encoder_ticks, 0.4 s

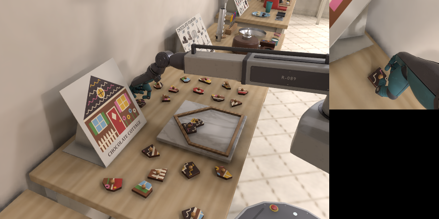R joints -19 83 213 14 -48 -23, 779 301 28, -1 0 -100, 81 59 -1, 11, tips 17 27 104, 18 69 105, 6 36 87, -9 32 78, -18 32 70. Torso joints 670. Base. Camera -98 1014 721, 59 -59 -55, -69 -72 4
1833,2987,213,2205,1501,1784,11,17,27,104,18,69,105,6,36,87,-9,32,78,-18,32,70,670,0,0,2048

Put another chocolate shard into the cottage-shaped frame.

1835,2977,213,2215,1513,1776,4,17,32,104,18,64,105,6,36,87,-9,32,78,-18,32,71,670,0,0,2048
